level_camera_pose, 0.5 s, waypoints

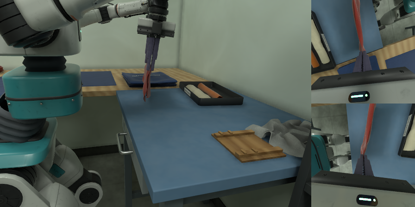R -17 108 772, -12 99 5, 99 12 9, 3. L -35 111 1005, -12 99 -6, -99 -12 -8, 2. Base. Camera 1087, 1 31 95, 100 -3 0
R496527443488599505599512509003 L491528501488599494401488492002 B500500500

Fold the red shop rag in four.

R495525443485599505599514505001 L492525502487599494401487496000
